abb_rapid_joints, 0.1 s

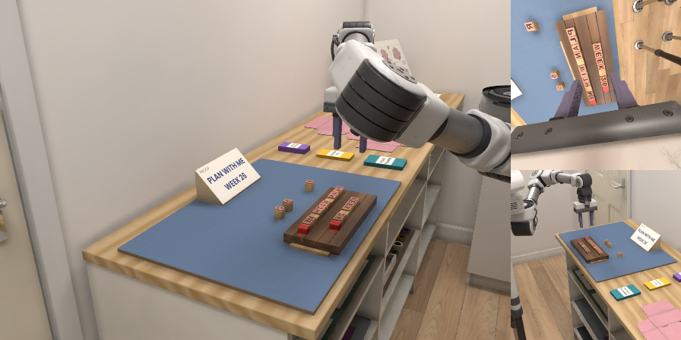R joints -63 110 65 131 59 94 18, 548 -53 185, 0 0 -100, -100 2 0, 46. Torso joints 586. Base. Camera 286 883 498, 44 -82 -36, -89 -46 -2
MoveAbsJ [-63.1,110.0,65.1,131.1,58.6,94.1,17.6], vmax, fine, tool0;
g_MoveTo 45.7;
Set_torso [586.2];
Set_base [0.0,0.0,0.0];

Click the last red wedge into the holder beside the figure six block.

Stop;
